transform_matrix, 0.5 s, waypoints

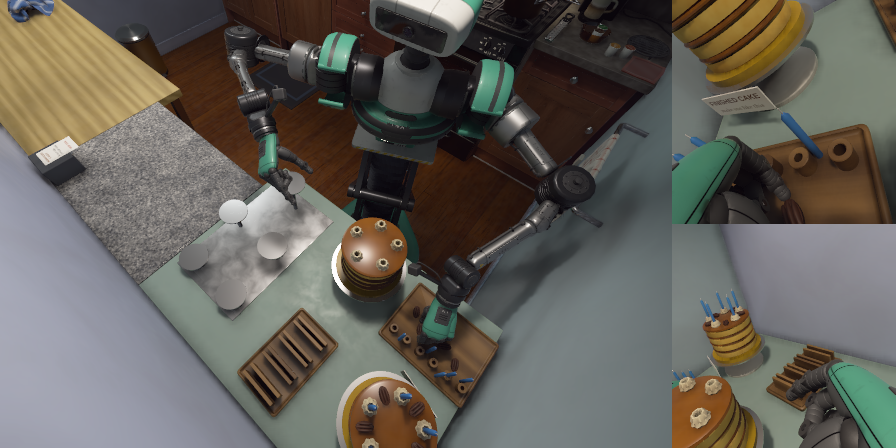R 406 -193 277, 8 75 -65, 100 -8 3, 60, tips 15 -5 124, 15 98 125, 6 44 74, -10 40 66, -22 39 60. L 597 198 25, 0 -6 -100, -100 2 0, 19, tips 15 -22 125, 15 -69 126, 6 -44 75, -10 -40 66, -22 -39 59. Base. Camera 824 11 887, -48 -13 -87, -28 96 1
right matrix: 0.026 0.997 0.079 0.406 0.652 -0.077 0.754 -0.193 0.758 0.032 -0.652 0.277; gripper: 0.060; thumb: 0.015 -0.005 0.124; index: 0.015 0.098 0.125; middle: 0.006 0.044 0.074; ring: -0.010 0.040 0.066; little: -0.022 0.039 0.060
left matrix: -0.018 -1.000 0.000 0.597 -0.998 0.018 -0.058 0.198 0.058 -0.001 -0.998 0.025; gripper: 0.019; thumb: 0.015 -0.022 0.125; index: 0.015 -0.069 0.126; middle: 0.006 -0.044 0.075; ring: -0.010 -0.040 0.066; little: -0.022 -0.039 0.059
base: 0.000 0.000 0.000

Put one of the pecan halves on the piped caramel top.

right thumb: 0.015 -0.004 0.124; middle: 0.006 0.044 0.073; ring: -0.010 0.040 0.065
left matrix: -0.017 -1.000 -0.002 0.596 -0.998 0.017 -0.057 0.198 0.057 0.001 -0.998 0.026; gripper: 0.002; thumb: 0.016 -0.030 0.124; index: 0.016 -0.061 0.125; middle: 0.006 -0.044 0.069; ring: -0.010 -0.040 0.061; little: -0.021 -0.039 0.056
